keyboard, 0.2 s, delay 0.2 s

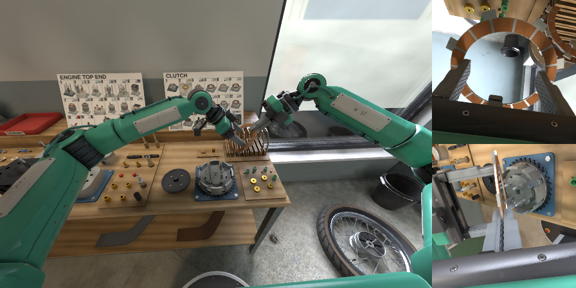R 141 307 439, -70 71 -3, 71 71 3, 2. L 95 342 440, 71 71 3, -5 0 100, 84. Base. Camera 545, 0 65 76, 100 0 0

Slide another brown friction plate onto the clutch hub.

R> z15 L> z2
